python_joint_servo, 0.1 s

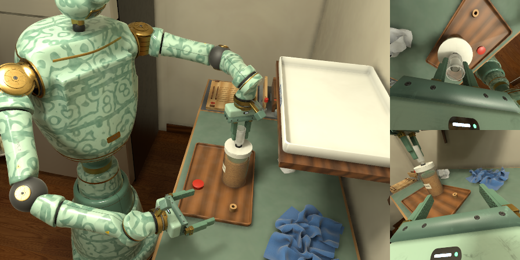R joints 50 28 -61 69 -45 40 -107, 580 -32 986, 36 93 -12, 93 -36 -2, 110. L joints 81 38 -68 86 123 -127 -126, 531 234 1075, 1 -1 -100, -58 -81 0, 33. Torso joints 395. Base. Camera 959 -556 1761, -49 63 -60, 77 64 4
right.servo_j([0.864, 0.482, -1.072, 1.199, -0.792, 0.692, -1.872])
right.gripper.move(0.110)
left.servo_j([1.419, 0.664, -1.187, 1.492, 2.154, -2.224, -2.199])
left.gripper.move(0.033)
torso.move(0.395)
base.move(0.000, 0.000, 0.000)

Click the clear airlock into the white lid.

right.servo_j([0.866, 0.485, -1.073, 1.206, -0.793, 0.688, -1.867])
left.servo_j([1.422, 0.668, -1.190, 1.500, 2.163, -2.226, -2.193])
left.gripper.move(0.023)
